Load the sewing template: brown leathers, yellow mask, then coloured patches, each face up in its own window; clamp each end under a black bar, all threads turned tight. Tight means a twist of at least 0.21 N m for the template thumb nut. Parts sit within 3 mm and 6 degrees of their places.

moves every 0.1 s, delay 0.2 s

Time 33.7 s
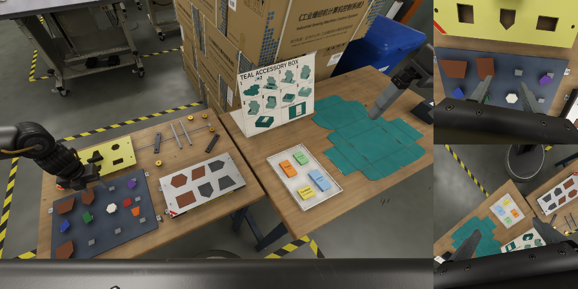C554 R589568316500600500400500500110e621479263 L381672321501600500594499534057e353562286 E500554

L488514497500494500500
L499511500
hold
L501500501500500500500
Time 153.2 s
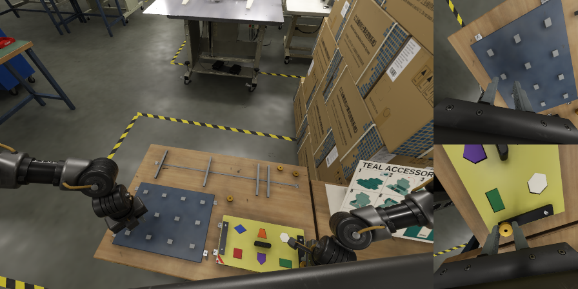C551 R574695271500600500542500591027e631597291 L428680301500600500576500565031e375579299 E494552

R500501499500562500500e501502496
R499501499500561500500
R499501499500561500500
R499501499500561500500
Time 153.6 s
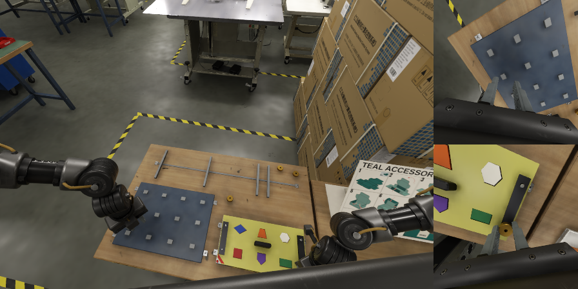C551 R574695271500600500596500528027e633598288 L428680301500600500576500565031e375579299 E494552

R499501499500561500500
R499501499500562500500
R498501499500562500500e500503496
R498501499500561501500
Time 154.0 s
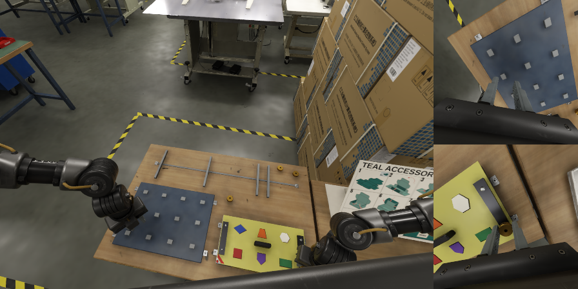C551 R574695271500600500585500447027e633599286 L428680301500600500576500565031e375579299 E494552

R498501499500562501500
R498501500500562501500e501502496
R498501500500561500500
R498501500500561500500
